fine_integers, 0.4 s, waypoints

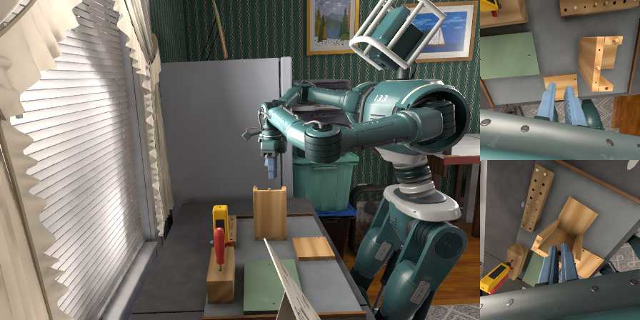R 446 -156 1027, 21 13 -97, -77 -59 -25, 6. L 449 11 1030, 0 0 -100, -35 -94 0, 15. Base. Camera 555 1122 1351, 0 -97 -23, -100 1 -4
44570,-15621,102738,-26176,13024,-1917,610,44862,1149,103050,-30900,5580,-37,1510,0,0,0

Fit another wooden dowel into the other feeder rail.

42371,-13160,101742,-28992,4748,-4302,4,44886,1165,103027,-30900,5580,-43,1510,-5,-9,-3
